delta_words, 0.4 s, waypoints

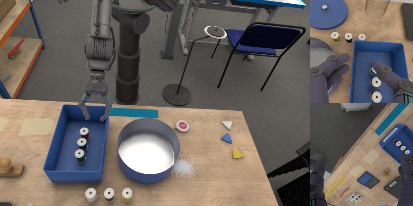R -238 263 577, 0 100 0, 73 0 -68, 83, tips 0 -50 96, 8 49 97, -8 49 97. L -95 448 319, 2 71 -71, -100 0 -2, 26, tips 0 19 96, 8 -19 97, -8 -19 97. Camera 658, 10 76 64, 99 -13 0

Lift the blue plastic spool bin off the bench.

R right 0 L right 16 down 104 away 17 tipaway 0 close 1t500500500i500501500m500501500
